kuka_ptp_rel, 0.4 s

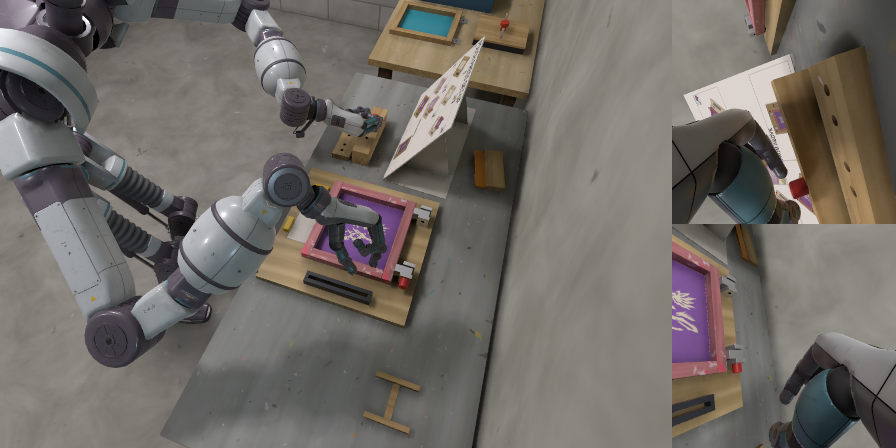R joints 54 47 -14 118 26 -89 -6, 726 -423 207, 19 -52 -83, 95 33 1, 13, tips 21 34 153, 23 81 155, 9 54 93. L joints 81 42 -85 113 -17 -77 15, 781 166 86, 68 67 -30, -71 71 -1, 18, tips 21 -31 153, 23 -85 155, 9 -55 93. Torso joints 461. Base. Camera 672 -872 997, 0 57 -82, 100 0 0

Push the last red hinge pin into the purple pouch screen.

R: GRIP(13.5)
L: PTP_REL {A1 -0.46, A2 0.14, A3 0.04, A4 -1.07, A5 -0.54, A6 1.14, A7 0.52}
L: GRIP(17.6)
